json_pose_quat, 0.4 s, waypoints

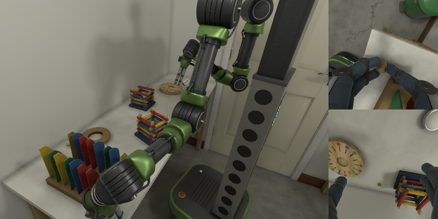R 410 -95 973, 30 0 -95, -45 88 -14, 125, tips 0 -72 145, 12 71 146, -12 70 146. L 100 723 807, 3 -6 -100, 88 47 0, 9, tips 0 14 146, 12 -12 147, -12 -13 147. Base. Camera -204 877 1381, 52 -70 -50, -78 -62 5
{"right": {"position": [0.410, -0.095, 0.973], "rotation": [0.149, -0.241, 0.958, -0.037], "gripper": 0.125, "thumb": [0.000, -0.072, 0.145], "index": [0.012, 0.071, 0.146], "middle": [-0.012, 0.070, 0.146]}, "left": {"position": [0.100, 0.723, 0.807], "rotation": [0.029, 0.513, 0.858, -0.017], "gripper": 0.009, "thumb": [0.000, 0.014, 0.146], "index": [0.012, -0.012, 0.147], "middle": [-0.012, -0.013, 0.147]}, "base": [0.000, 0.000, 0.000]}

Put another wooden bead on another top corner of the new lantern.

{"right": {"rotation": [0.149, -0.241, 0.958, -0.036], "index": [0.012, 0.070, 0.146], "middle": [-0.012, 0.071, 0.146]}, "left": {"position": [0.097, 0.709, 0.932], "rotation": [0.031, 0.524, 0.851, -0.019], "gripper": 0.000, "thumb": [0.000, 0.010, 0.144], "index": [0.012, -0.011, 0.146], "middle": [-0.012, -0.009, 0.146]}}
